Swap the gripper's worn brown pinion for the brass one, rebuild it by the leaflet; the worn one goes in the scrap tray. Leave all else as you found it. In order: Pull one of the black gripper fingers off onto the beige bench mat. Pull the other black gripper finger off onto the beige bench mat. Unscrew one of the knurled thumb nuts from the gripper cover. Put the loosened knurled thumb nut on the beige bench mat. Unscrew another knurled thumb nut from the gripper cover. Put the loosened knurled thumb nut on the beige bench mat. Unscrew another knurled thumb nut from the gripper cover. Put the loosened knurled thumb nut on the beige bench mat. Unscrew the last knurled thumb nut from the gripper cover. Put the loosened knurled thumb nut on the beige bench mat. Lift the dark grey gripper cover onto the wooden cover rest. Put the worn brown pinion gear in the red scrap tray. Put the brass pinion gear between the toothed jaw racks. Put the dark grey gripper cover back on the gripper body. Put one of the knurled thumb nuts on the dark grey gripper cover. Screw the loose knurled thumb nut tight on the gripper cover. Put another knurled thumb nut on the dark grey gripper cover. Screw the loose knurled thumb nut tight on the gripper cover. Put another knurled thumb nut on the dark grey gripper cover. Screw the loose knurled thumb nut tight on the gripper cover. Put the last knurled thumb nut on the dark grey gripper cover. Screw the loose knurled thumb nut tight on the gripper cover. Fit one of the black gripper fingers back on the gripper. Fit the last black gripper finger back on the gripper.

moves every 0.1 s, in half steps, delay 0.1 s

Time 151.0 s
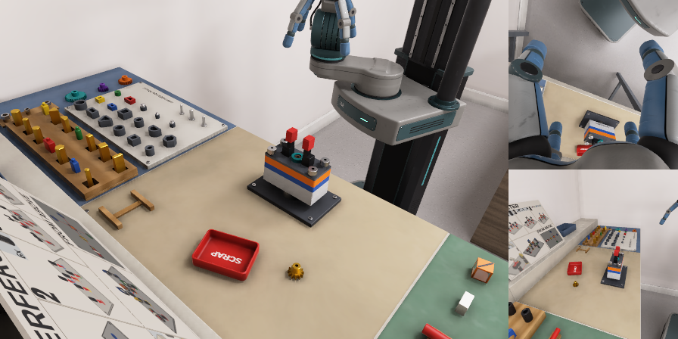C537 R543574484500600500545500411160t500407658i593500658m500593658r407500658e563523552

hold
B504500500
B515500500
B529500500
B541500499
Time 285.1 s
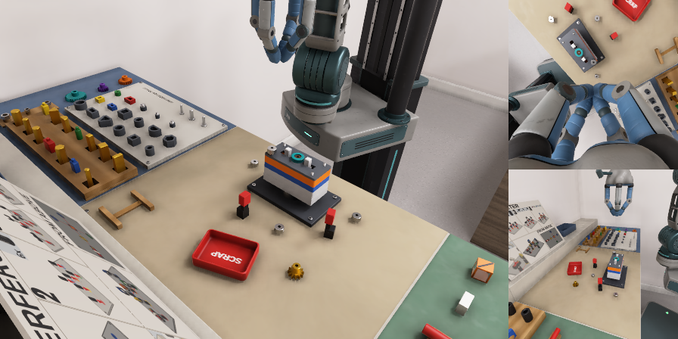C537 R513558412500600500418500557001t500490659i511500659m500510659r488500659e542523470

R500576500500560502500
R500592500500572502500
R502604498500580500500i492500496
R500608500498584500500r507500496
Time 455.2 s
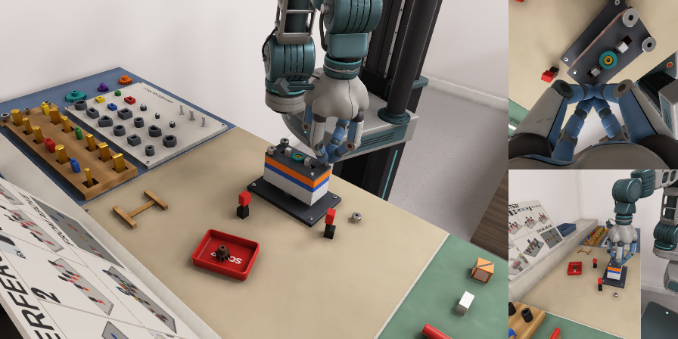C537 R538603403500600500567500575001t500490657i511500658m500510658r488500658e527525473

R500506500500626500500t500530478i456500462m500457462r543500463
R500506500502626500500m500457462
R500506500502624500500t500531478m500456462
R500506500500624500500i457500462r542500463
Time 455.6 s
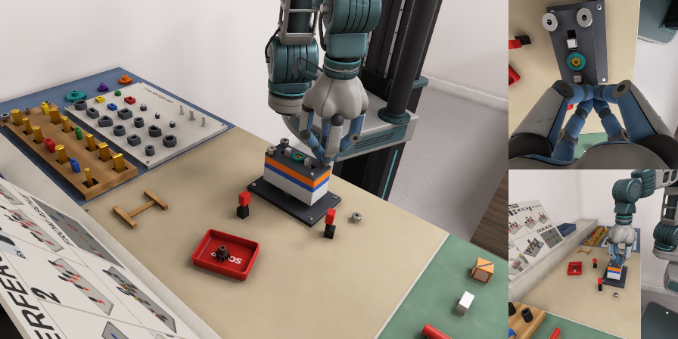C537 R538603403500600500599500483000t500491657i509500657m500509657r491500657e529524473

R500506500500624500500
R502508500500626500500i456500462r543500463
R502508500502626500500t500532477m500455461
R502508500502624500500
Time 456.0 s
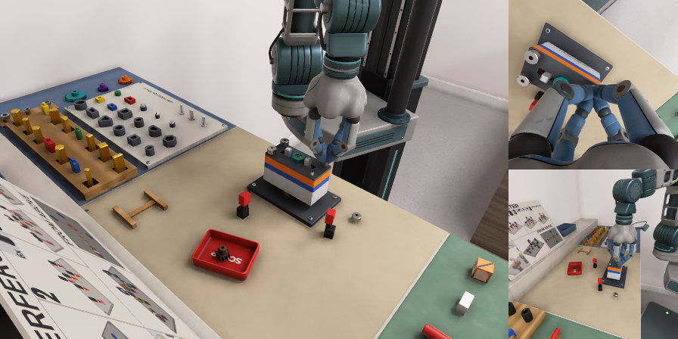C537 R538603403500600499558499418000t500491657i509500657m500509657r491500657e530524473

R502508500502624500500
R502508500500624500500e506500500
R502508500500624500500
R502508500500624500500
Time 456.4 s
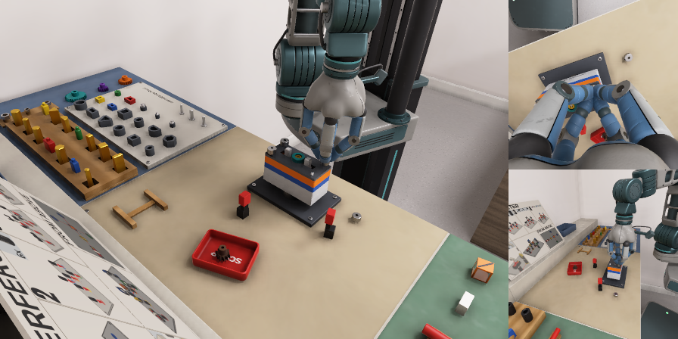C537 R538603403500600500472499404000t500491657i509500658m500508658r491500657e532524473

R502508498502624500500
R502508498500624498500
R502508498500624498500
R500508498500626500500
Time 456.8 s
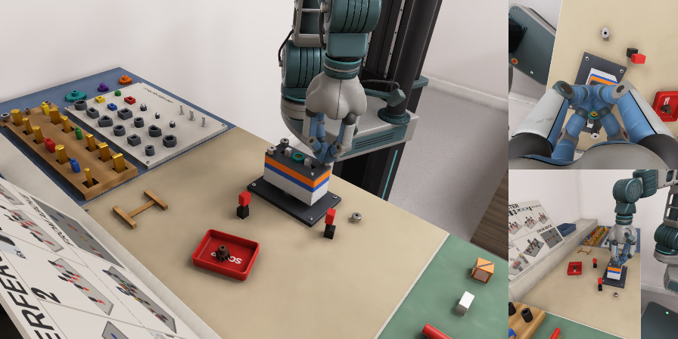C537 R538603403500600499404500472000t500491657i509500658m500508658r491500657e535523473

R500508498500626500500
R500508498500624500500
R500508498500624500500
R500508498500626500500
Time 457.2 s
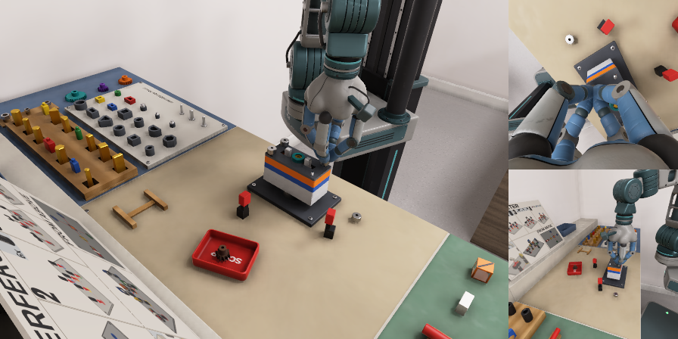C537 R538603403500600500418500557000t500491657i509500658m500509658r491500657e539523473

R500508500500624500500
R500508500500616500500
R500508500500576500500
hold
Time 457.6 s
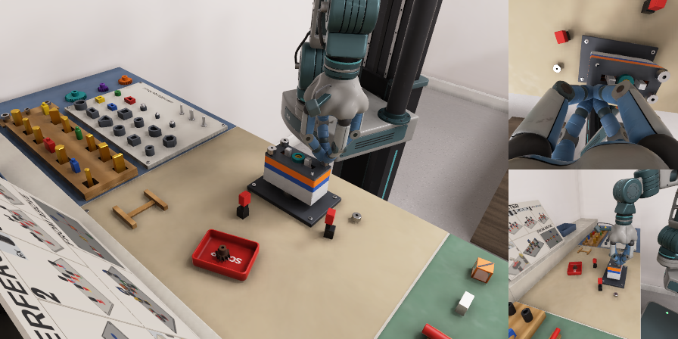C537 R538603403500600500488500599000t500491657i509500658m500509658r491500657e545523473

R500508500500506500500
hold
R500506500500494500500
R500492500500452500500
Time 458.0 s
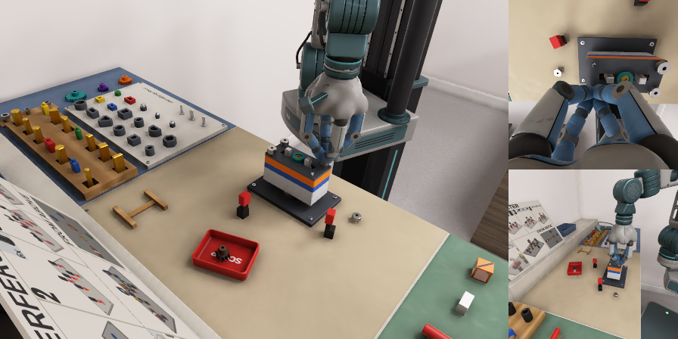C537 R538603403500600500493500600000t500491657i509500658m500508658r491500657e545523473

R500480500500406500500e474500506
R500478500500382498500
R498492500500378498500i455500461r544500462
R500502500500378500500
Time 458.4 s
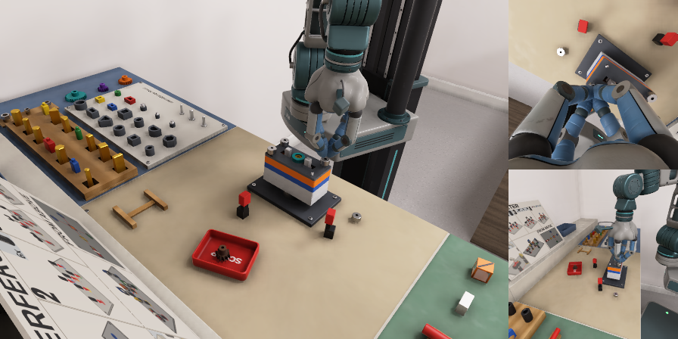C537 R538600403500600500432500573000t500492657i509500658m500508658r491500658e541523474

R500502500500378500500
R500500502500378498500
R500500500500378498500
R500500500500378500500
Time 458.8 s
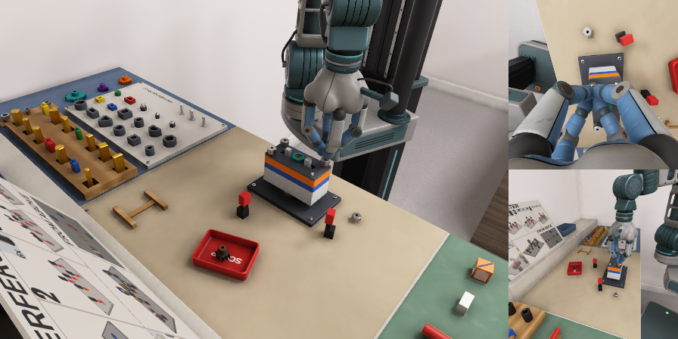C537 R538600403500600500400500493000t500492657i509500658m500508658r491500658e537523474

R500500500500378500500t500526482i461500469m500461469r538500470
R500502500500378500500t500521487i468500477m500469477r531500478
R498502500500378500500t500515491i476500484m500477484r523500485
R500500500500378500500t500509495i485500491m500486491r514500492
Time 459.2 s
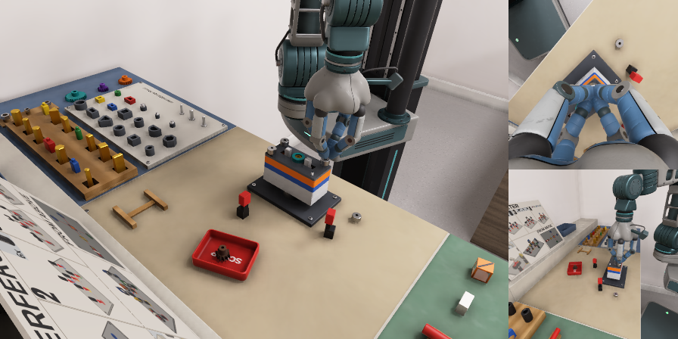C537 R538600403500600500434500424000t500492657i510500658m500508658r490500658e534524474

R500500500500378500500t500503498i494500497m500495497r505500497
R500502500500378500500i494500497r505500497
R500502500500378500500
R500500500500378500500
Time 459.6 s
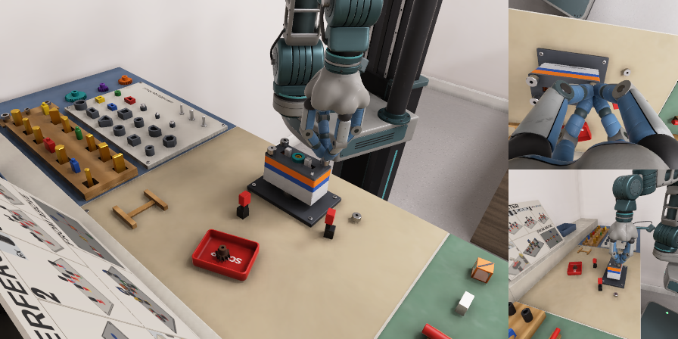C537 R538601402500600500529500404001t500490658i511500659m500510658r488500658e531524474

R500500502500376500500t500504498i494500496r506500497
R500502500500376500500
R500502500500378500500
R500500500500378500500
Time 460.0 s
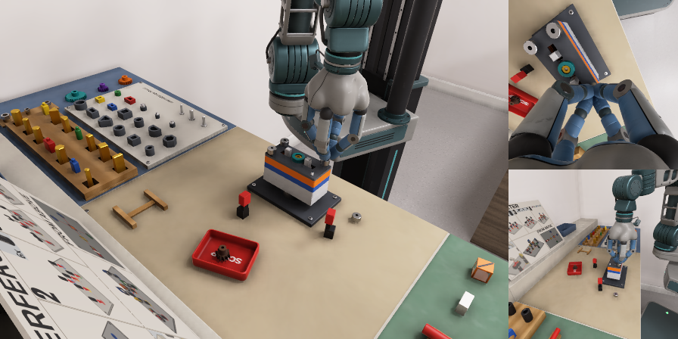C537 R538601403500600500593500463001t500490658i512500658m500510658r488500658e529524473

R500500500500378500500
R500500502500378500500
R500502500500378500500r505500497
R500502500498378500500m500494497
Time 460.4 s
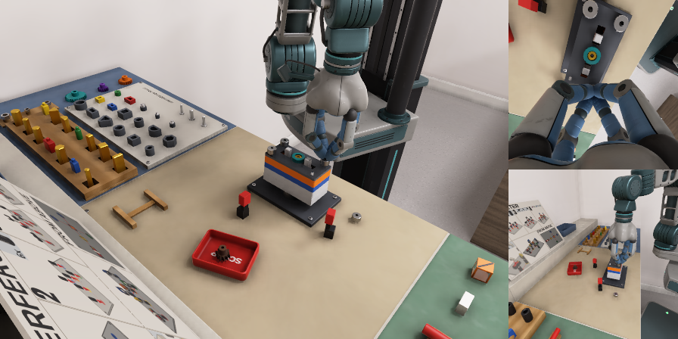C537 R538601403500600500587499550001t500490658i512500658m500510658r488500658e528525473

R500502500498386500500t500503498
R498510500500428500500i494500497m500494496
R500518500500480500500
R500516500500546500500m500495497
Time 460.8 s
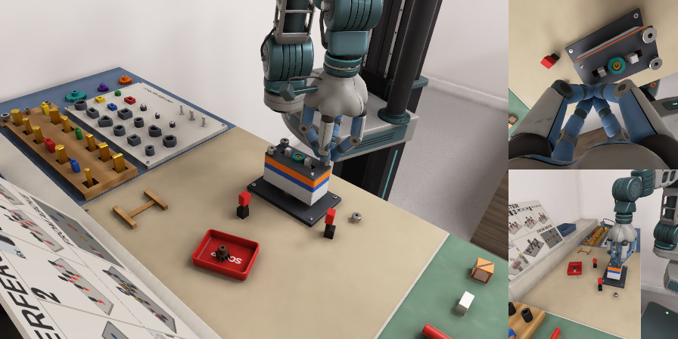C537 R538603403500600500539500592001t500490658i512500658m500510658r488500658e527525473

R500506500500596500500m500495497
R500506500500620500500t500514492i478500487m500479487r522500487
R500506500500624500500t500525483i463500471m500464472r536500472
R500506500500624500500t500531477i456500461m500456462r543500462
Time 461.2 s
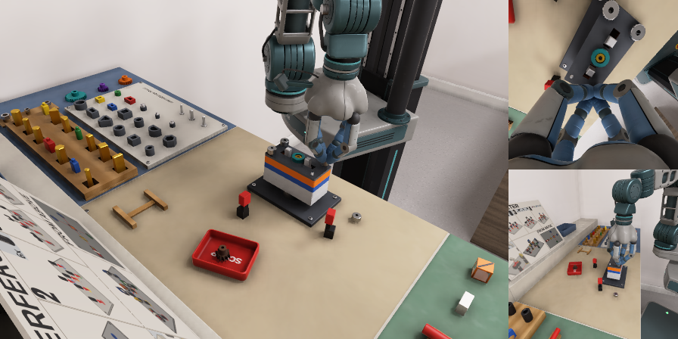C537 R538603403500600500582500558000t500490657i511500658m500510657r489500657e527525473

R500506500502624500500
R500506500502626500500t500497501i498500501m500503501r502500501
R500506500500626500500i497500501m500502501
R502506500500624500500r504500500
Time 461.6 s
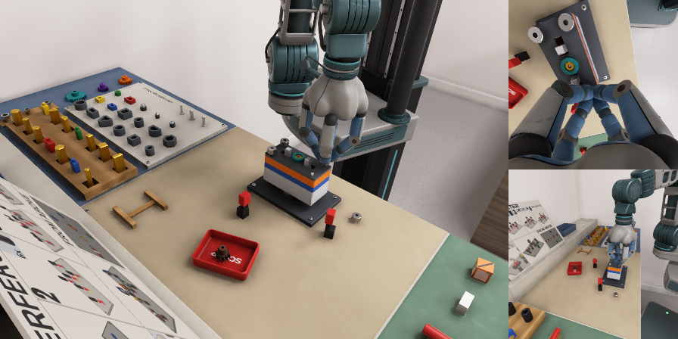C537 R538603402500600500592499461002t500490657i510500658m500510658r489500658e529524473

R502508500502624500500t500512493i483500489m500481489r518500488
R502510500502624500500t500524485i468500474m500464474r534500473
R500508500500624500500t500531478i458500461m500455461r542500461
R500506500500626500500t500529479i459500463m500457462r541500463
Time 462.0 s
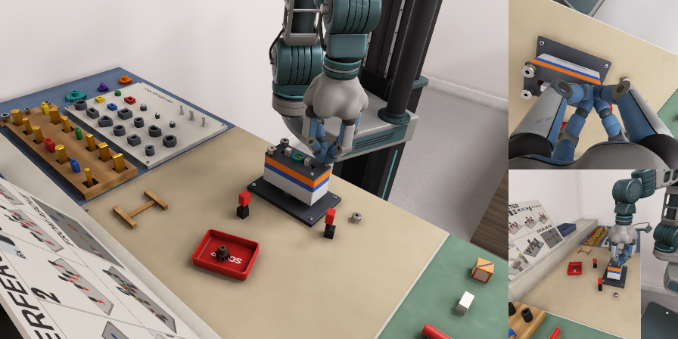C537 R538603403500600500539500408001t500490657i509500657m500510658r491500657e531524473

R500506500502626500500m500458463
R500506500502624500500e506500498
R500506500500624500500
R500506500500624500500
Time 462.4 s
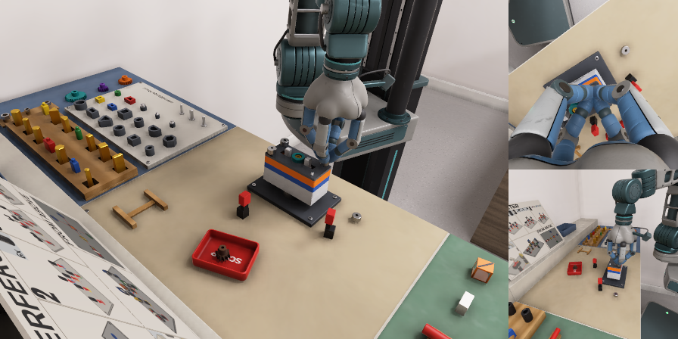C537 R538603403500600500443500418000t500491656i509500657m500509657r491500657e533524473

R500506500500626500500
R500506500500626500500
R500506500500624500500
R502506500500624500500
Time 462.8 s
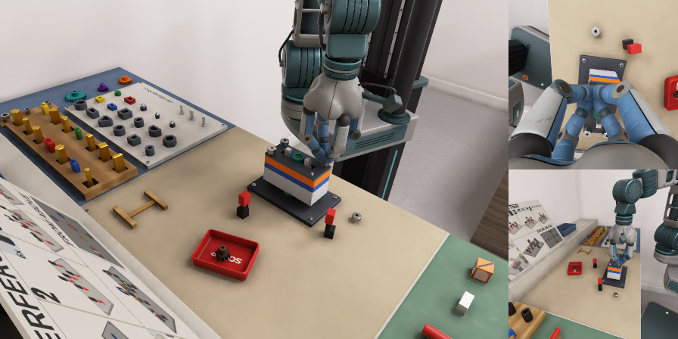C537 R538603403500600500400500494000t500491656i509500657m500509657r491500657e535524473

R502506500500624500500
R502506500500624500500
R502506500500626500500
R500506500500626500500
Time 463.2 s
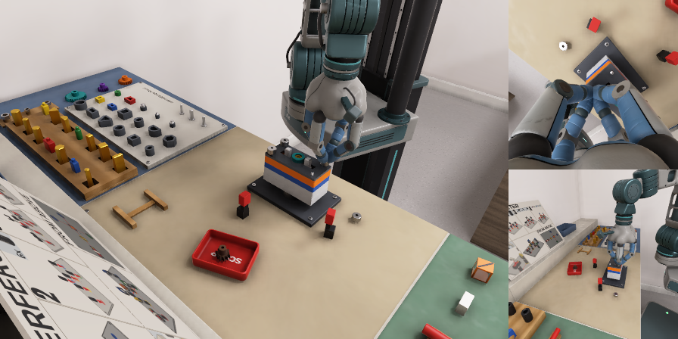C537 R538603403500600500433500574000t500491656i509500657m500509657r491500657e540523473

R502506500500616500500
R502506500500574500500
R502506500500530500500
hold
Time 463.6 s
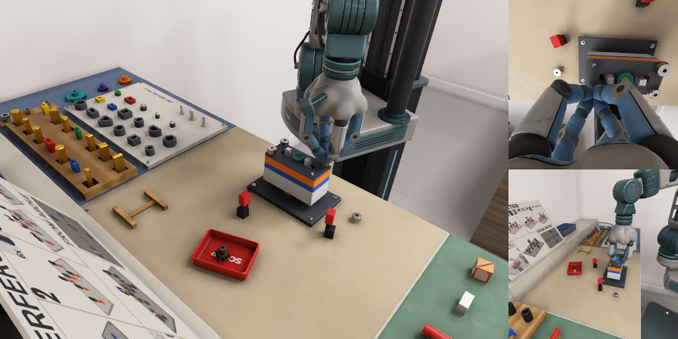C537 R538603403500600500493500600000t500491656i509500657m500509657r491500657e544523473

hold
R500492500500450500500
R500480500500400500500e474500506
R500478500500380500500
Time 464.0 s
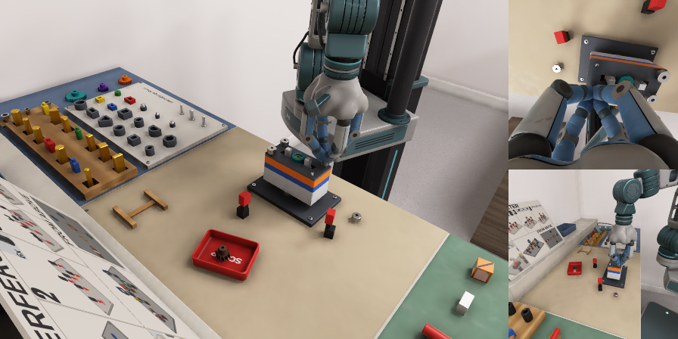C537 R538603402500600500470500595000t500491656i508500657m500509657r492500657e544523473

R500490502500378500500r540500464
R500500500500378500500
R500502500500378498500
R498502500500378498500
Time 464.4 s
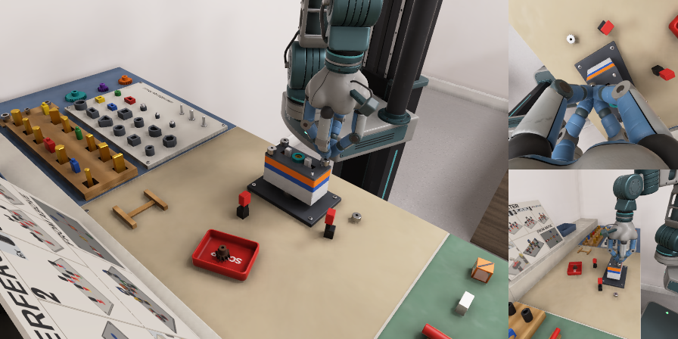C537 R538600403500600500407500537000t500491656i508500657m500509657r492500657e538523474

R500502500500378500500
R500500500500378500500t500526481i462500467m500461466r538500467
R500500500500378500500t500520487i469500476m500468475r531500476
R498502500500378500500t500515491i477500483m500475483r523500483
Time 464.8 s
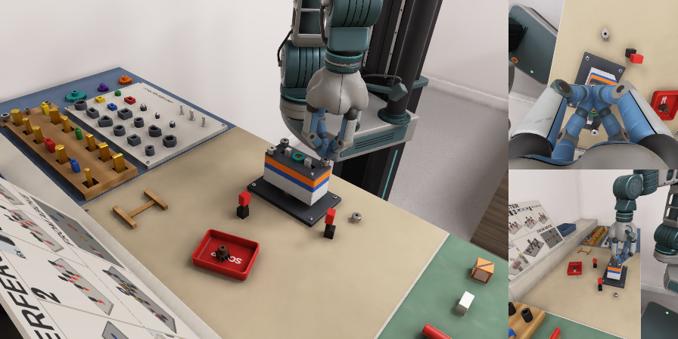C537 R538601403500600500413500450000t500491656i508500657m500509657r491500657e535523474

R500502500500378500500t500509495i485500490m500484490r515500490
R500500500500378500500t500503498i494500496m500493495r506500496
R500500500500378500500t500500499i498500498m500497497r502500498
R500502500500378500500i498500498r502500498
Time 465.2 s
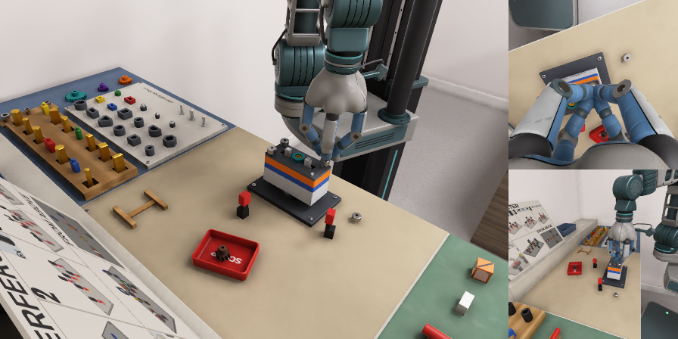C537 R538601403500600500485500401003t500489657i510500657m500511657r490500657e532524474

R500500500500378500500t500501499m500496498
R500500500500378500500
R500502500500378500500
R500502500500378500500
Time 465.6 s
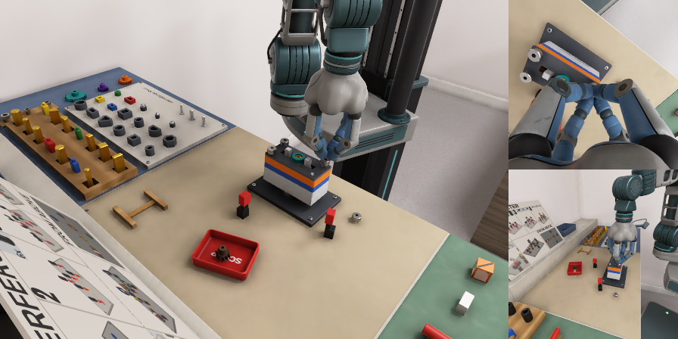C537 R538601402500600500568499426005t500488656i511500657m500512657r489500657e530524473

R500500502500378502500
R500500502500378502500
R500500500500378500500
R498502500500378500500
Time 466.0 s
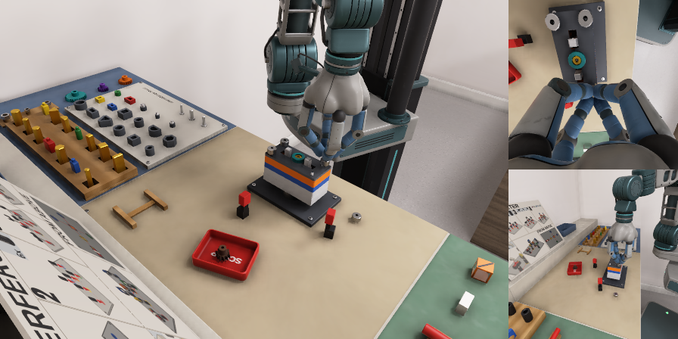C537 R538601403500600500600500507005t500488656i511500657m500512657r489500657e528525473

R500502500500378500500
R500500500500378500500
R500502500500386500500
R500510500500426500500
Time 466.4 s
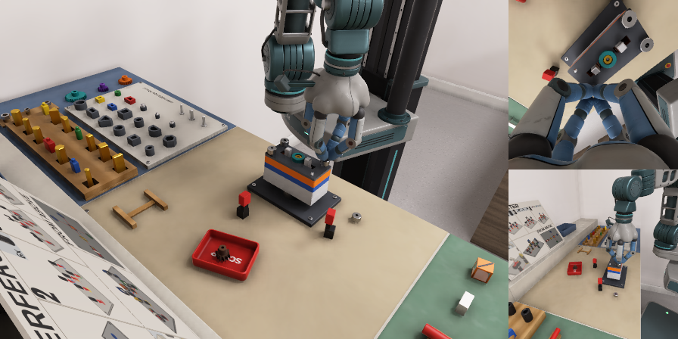C537 R538602403500600500558500582005t500488656i511500657m500512657r489500657e527525473

R500518500500480500500
R500514500500546500500
R500506500498596500500
R500506500498618500500t500513493i481500488m500479487r520500488
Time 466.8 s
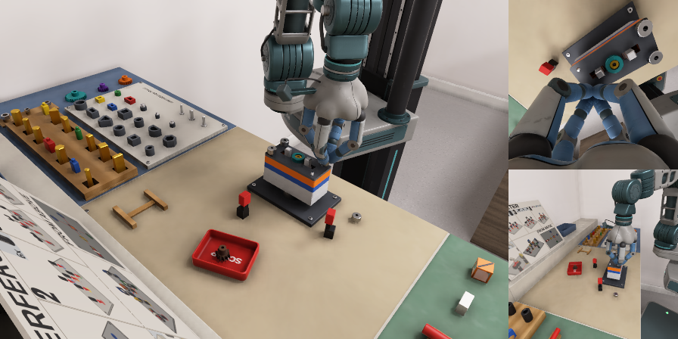C537 R538604403500600500559500581005t500488656i511500657m500512657r489500657e527525472

R500506500500624500500t500523485i466500474m500464473r534500474
R500506500500626500500t500528480i459500465m500458464r541500465
R500506500500626500500
R500506500500624500500t500527481
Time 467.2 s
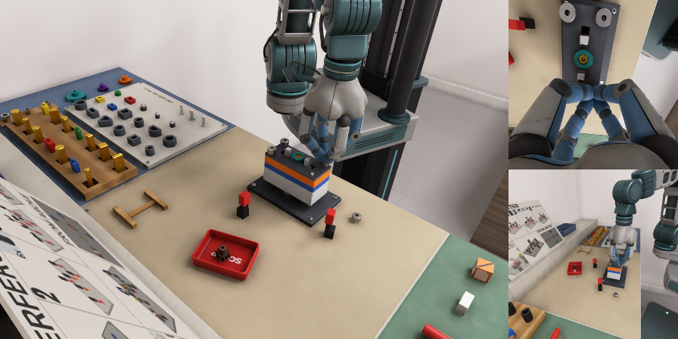C537 R538604403500600499600500505000t500491655i509500656m500509656r491500656e528525473

R500506500502624498500
R500506500502624498500m500459465
R500506500500624500500t500528481i459500466r541500466
R500506500500624502500
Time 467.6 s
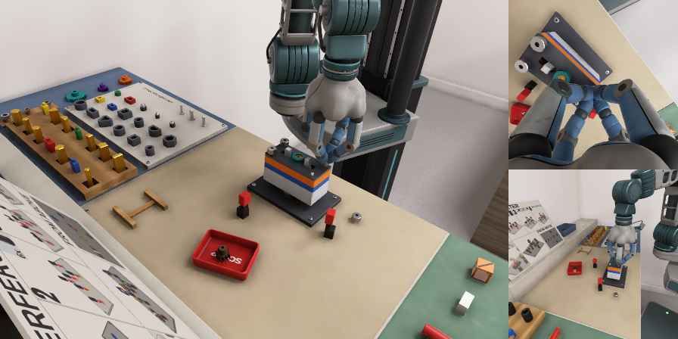C537 R538604403500600500567499426000t500491655i509500656m500509656r491500656e529524473

R500506500502626500500i459500465r541500465
R500506500502626498500e504500498
R500506500500624500500
R500506500500624500500
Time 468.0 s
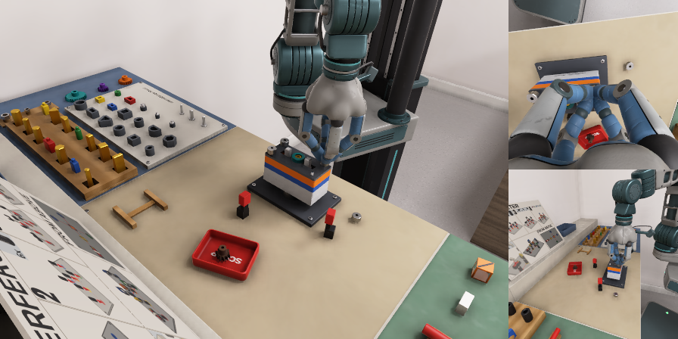C537 R538604403500600500494500400000t500491656i509500656m500509657r491500656e531524473

R500506500500624500500
R500506500500624500500
R500506500500624500500
R500506500500624500500
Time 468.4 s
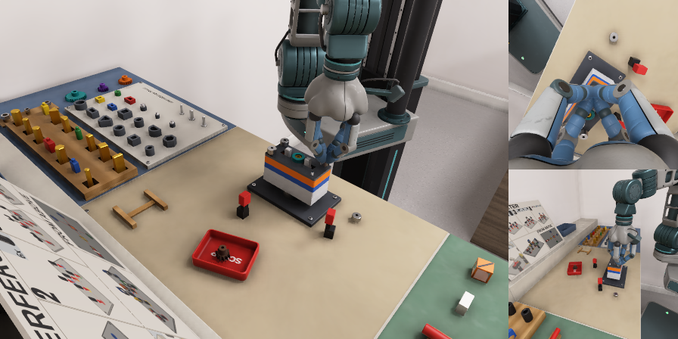C537 R538604403500600500413500451000t500491656i509500656m500509657r491500656e533524473

R500506500500626500500
R500506500500626500500
R500506500500624500500
R500506500500624500500e514498499
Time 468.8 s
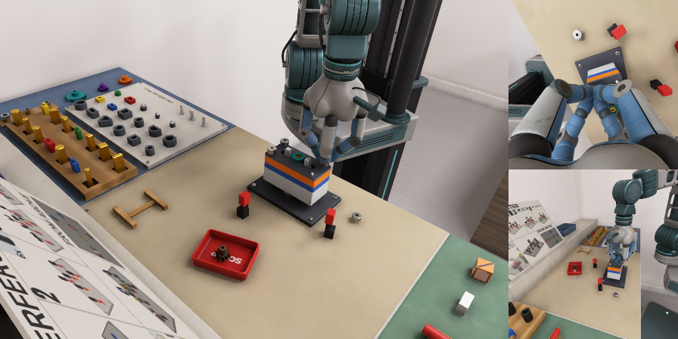C537 R538604403500600500408500538000t500491656i509500656m500509657r491500656e537523473

R500506500500624500500
R500506500500624500500
R500506500500618500500
R500506500500576500500
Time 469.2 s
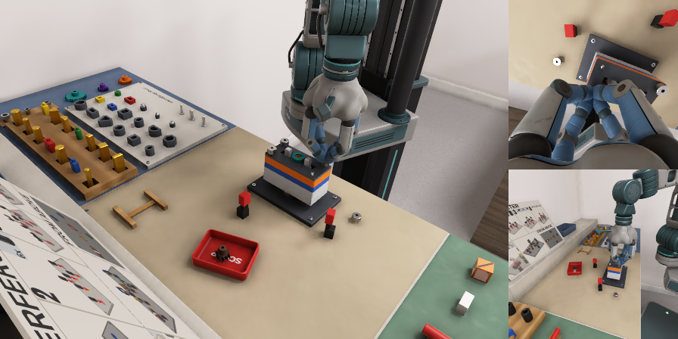C537 R538604403500600500461500592000t500491656i509500656m500509657r491500656e541523473

hold
R500506500500506502500
hold
hold
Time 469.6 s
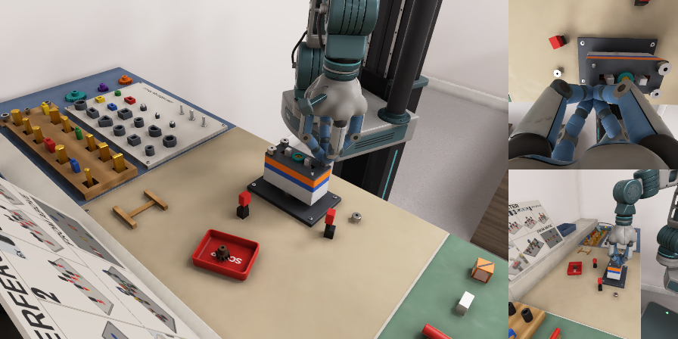C537 R538604403500600500493500600000t500491656i509500656m500509657r491500656e543523473

R500492500500454500500
R500480500502406500500
R500478500500384500500
R500490502500382500500
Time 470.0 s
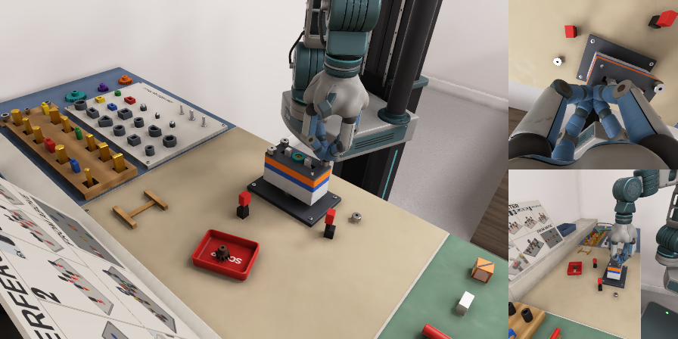C537 R538601403500600500452500588000t500491656i509500656m500509657r491500656e541523473

R500500500500382498500
R500500500500384498500
R500500500500384500500
R500502500500384500500
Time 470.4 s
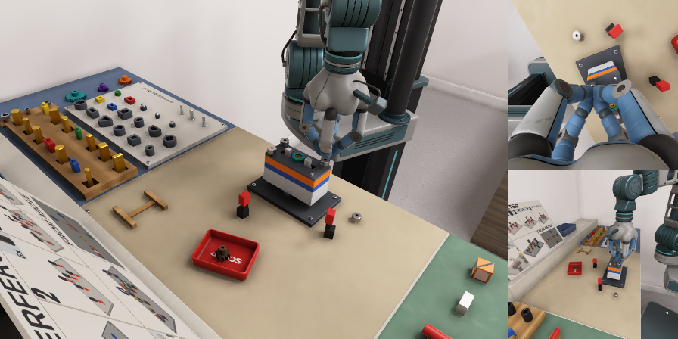C537 R538601403500600500402500521000t500491656i509500656m500509657r491500656e537523474

R500502500500384500500
R498500500500382500500t500523484i465500472m500464471r534500472
R500500500500382500500t500518489i472500480m500472480r527500480
R500502500500384500500t500512493i481500487m500480487r519500487
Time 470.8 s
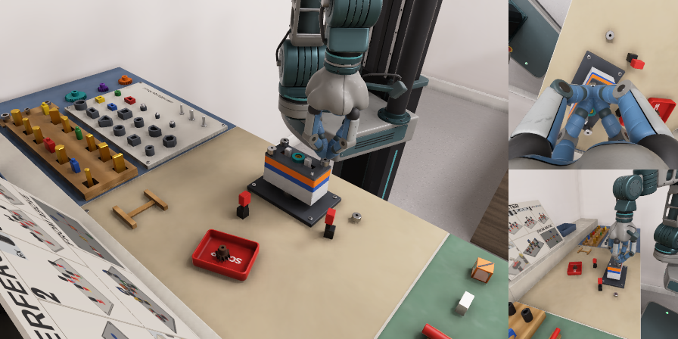C537 R538601403500600500420500439000t500491656i509500656m500509657r491500656e534523474

R500502500500384500500t500506497i489500494m500488493r510500494
R500500500500384500500t500500499i498500499m500497499r502500499
R500500500502382500500t500500499m500497498
R500500500502382500500t500501499r503500498
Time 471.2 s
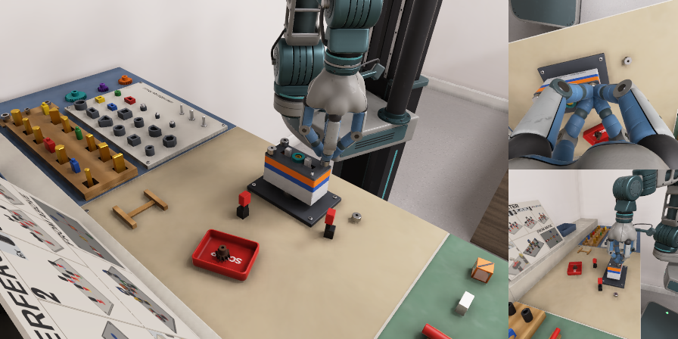C537 R538601403500600500493500400004t500489657i511500657m500511658r489500657e531524474

R500502500500384500500i497500498r503500498
R500502502500384500500
R500500500500384500500
R498500500500384500500
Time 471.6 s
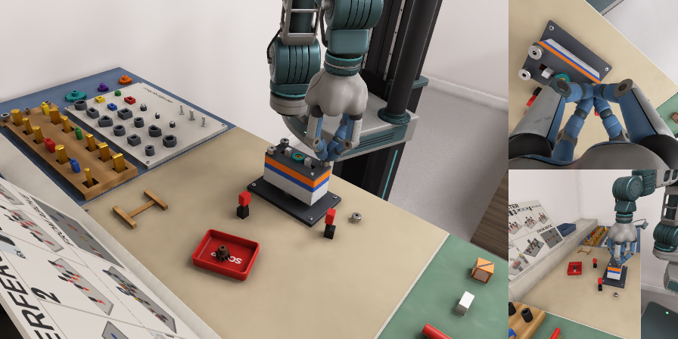C537 R538601403500600500571500430004t500488656i511500657m500512657r489500657e530524473

R500502500500382500500
R500500500500382500500
R500500500500384500500
R500502502500384500500
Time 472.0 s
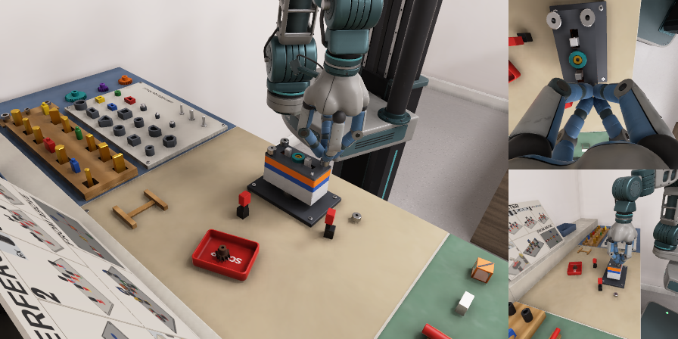C537 R538602402500600500600500508004t500488656i511500657m500512657r489500657e528525473

R500502502500384500500
R500502500500390500500
R498510500500430500500
R500518500500482500500
